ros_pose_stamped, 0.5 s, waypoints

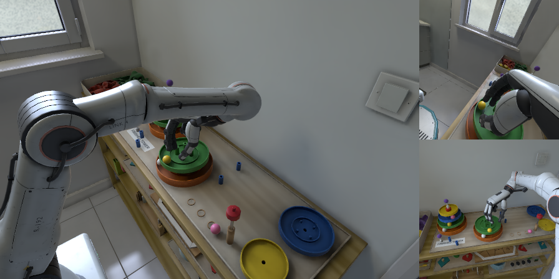R 518 136 144, -31 11 -94, -10 98 15, 32, tips 21 40 177, 34 93 178, 8 93 178, -14 57 94, -31 55 84. Base. Camera 215 -412 663, 49 62 -61, 79 -61 2
pose: {position: {x: 0.5182, y: 0.1358, z: 0.1436}, orientation: {x: 0.060, y: -0.984, z: -0.067, w: 0.152}}
gripper: {position: 0.0316}
thumb: {thumb_x: 0.0214, thumb_y: 0.0400, thumb_z: 0.1765}
index: {index_x: 0.0336, index_y: 0.0925, index_z: 0.1784}
middle: {middle_x: 0.0085, middle_y: 0.0932, middle_z: 0.1780}
ring: {ring_x: -0.0142, ring_y: 0.0568, ring_z: 0.0936}
little: {little_x: -0.0307, little_y: 0.0554, little_z: 0.0843}
base: {forward: 0.0000, left: 0.0000, turn_left: 0.000}

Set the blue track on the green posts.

pose: {position: {x: 0.5936, y: -0.0403, z: 0.1132}, orientation: {x: -0.054, y: -0.994, z: -0.038, w: 0.087}}
gripper: {position: 0.0320}
thumb: {thumb_x: 0.0213, thumb_y: 0.0400, thumb_z: 0.1766}
index: {index_x: 0.0337, index_y: 0.0924, index_z: 0.1784}
middle: {middle_x: 0.0085, middle_y: 0.0931, middle_z: 0.1780}
ring: {ring_x: -0.0144, ring_y: 0.0576, ring_z: 0.0929}
little: {little_x: -0.0300, little_y: 0.0554, little_z: 0.0841}
base: {forward: -0.0001, left: 0.0000, turn_left: 0.000}
